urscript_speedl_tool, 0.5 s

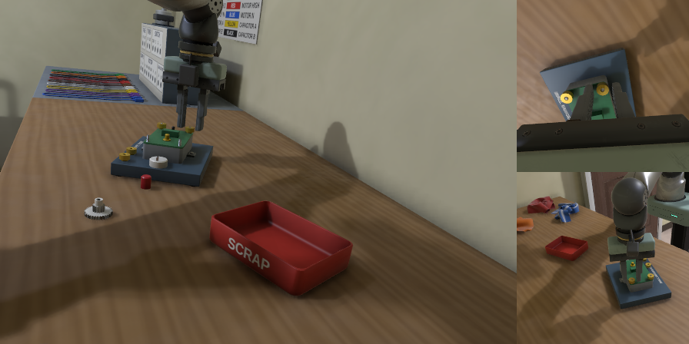R -110 180 784, 0 100 0, 98 0 -18, 27. Camera 256, 5 32 95, 99 -14 0

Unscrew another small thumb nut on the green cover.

speedl(in_tool([0.000, 0.000, 0.009, 0.00, 0.00, -0.07]), a=5)
rq_move(255)
